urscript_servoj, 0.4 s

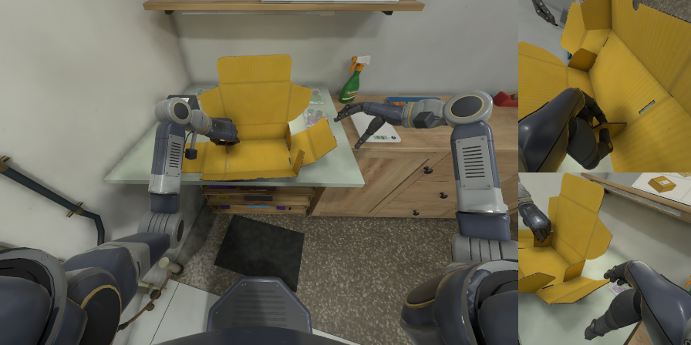R joints 61 61 -50 85 91 -77 -21, 542 -264 137, 11 42 -90, 79 51 33, 89, tips 15 -2 126, 21 100 126, 4 103 126, -12 103 122, -28 102 103. L joints 12 43 -14 83 42 -92 -74, 586 124 34, 41 6 -91, -15 99 0, 0, tips 15 -35 106, 20 -49 107, 7 -46 59, -10 -43 56, -22 -41 51. Torso joints 503. Base. Camera 102 -1 507, 60 1 -80, 2 -100 0
servoj([1.0672, 1.0629, -0.8738, 1.4829, 1.5882, -1.3354, -0.3664]) # right
rq_move(19) # right
set_thumb([0.015, -0.002, 0.126]) # right
set_index([0.021, 0.100, 0.126]) # right
set_middle([0.004, 0.103, 0.126]) # right
set_ring([-0.012, 0.103, 0.122]) # right
set_little([-0.028, 0.102, 0.103]) # right
servoj([0.2079, 0.7481, -0.2512, 1.4551, 0.7325, -1.5976, -1.2901]) # left
rq_move(255) # left
set_thumb([0.015, -0.035, 0.106]) # left
set_index([0.020, -0.049, 0.107]) # left
set_middle([0.007, -0.046, 0.059]) # left
set_ring([-0.010, -0.043, 0.056]) # left
set_little([-0.022, -0.041, 0.051]) # left
set_torso([0.503])
set_base([0.000, 0.000, 0.0000])

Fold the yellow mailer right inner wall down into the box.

servoj([1.2739, 0.8111, -0.9858, 1.6759, 1.4804, -1.2954, -0.1406]) # right
rq_move(0) # right
set_thumb([0.015, -0.009, 0.124]) # right
set_index([0.021, 0.102, 0.126]) # right
set_middle([0.004, 0.102, 0.125]) # right
set_little([-0.028, 0.102, 0.104]) # right
servoj([0.2101, 0.7246, -0.2505, 1.4074, 0.7365, -1.5706, -1.3227]) # left
set_thumb([0.020, -0.056, 0.094]) # left
set_index([0.024, -0.032, 0.094]) # left
set_middle([0.007, -0.045, 0.063]) # left
set_ring([-0.011, -0.043, 0.056]) # left
set_little([-0.021, -0.041, 0.051]) # left
set_torso([0.502])
